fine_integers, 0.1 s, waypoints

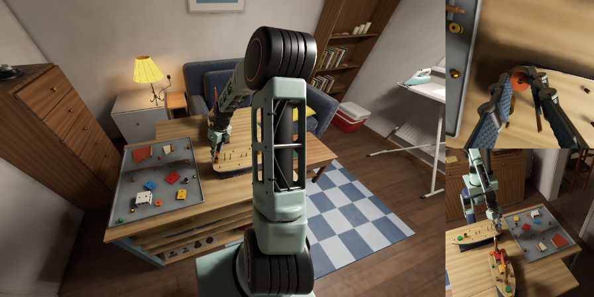R 554 -8 943, 15 10 -98, 49 -87 -1, 25. Base. Head -16 45. Camera -2 113 1533, 68 -19 -71, -27 -96 0
55354,-793,94281,-29711,-7798,-2712,2494,0,0,0,-2770,7846

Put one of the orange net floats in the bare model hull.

55289,-766,93250,-29720,-7797,-2708,0,36,18,3,-2687,7797
